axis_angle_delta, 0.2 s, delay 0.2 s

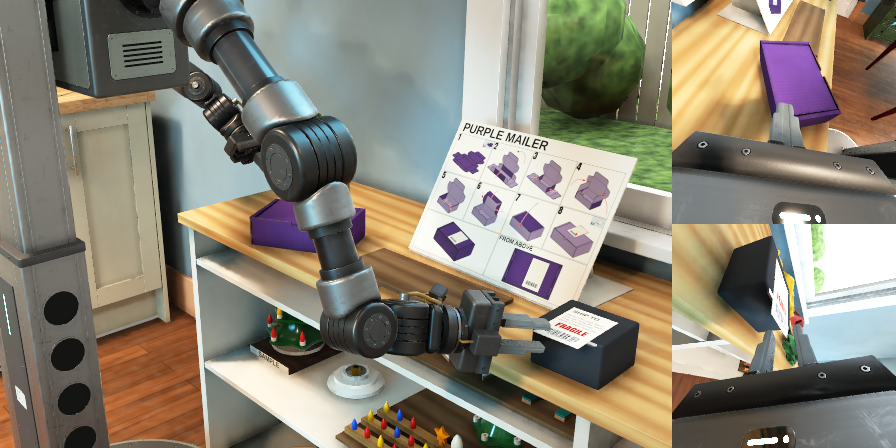R 320 -771 85, 84 -51 -17, 15 -9 99, 26. L 477 62 124, 8 -82 -57, -99 -11 0, 0. Base. Camera -579 -1349 634, 62 71 -34, 75 -66 -1

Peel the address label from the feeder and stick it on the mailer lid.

right position: 2.8 -0.9 -0.5; rotation: 0.15 0.31 0.94 0.8
left position: 0.1 0.0 0.0; rotation: -1.00 0.02 0.07 0.1; gripper: 0.0
base: 0.0 0.0 0.0
